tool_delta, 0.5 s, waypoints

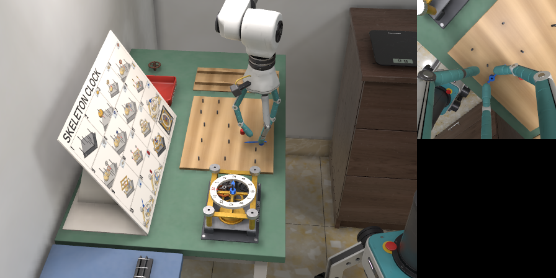R 108 885 1062, 1 100 -1, -20 1 98, 27, tips 0 -20 200, 18 10 200, -17 10 199. Base. Camera 946, -1 65 76, 100 2 0

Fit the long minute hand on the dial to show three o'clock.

R486521525499500519499i500500500m500500500 B500500500
